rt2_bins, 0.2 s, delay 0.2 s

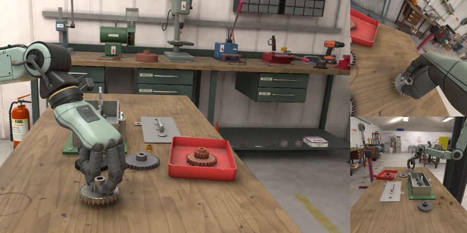R -14 -532 41, 0 0 -100, -40 -91 0, 27, tips 21 32 148, 31 79 150, 7 78 150, -13 49 72. Base. Camera -639 -775 364, 95 15 -26, 17 -98 6

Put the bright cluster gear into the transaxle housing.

0 128 128 129 128 128 128 228 128 128 128 128 128 128 128 128 128 128 128 128 128 128 128
